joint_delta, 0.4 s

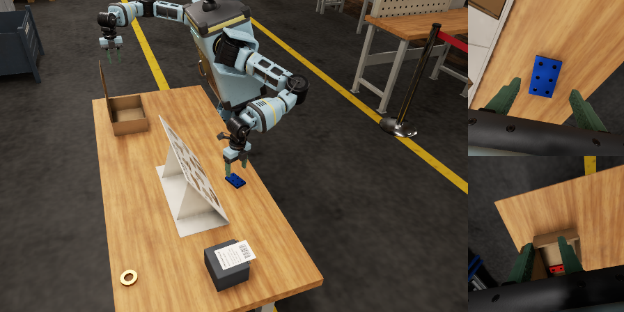R joints 112 43 -93 91 -82 86 -42, 524 -230 1042, 0 10 -100, -100 0 0, 38. L joints 123 132 -121 114 72 -78 -81, 128 611 866, 0 0 -100, -93 -38 0, 78. Torso joints 480. Base. Camera 532 1650 1810, -28 -74 -62, -94 33 3

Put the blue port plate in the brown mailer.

R505501502503501502502500 L543480397444465570498500 T498
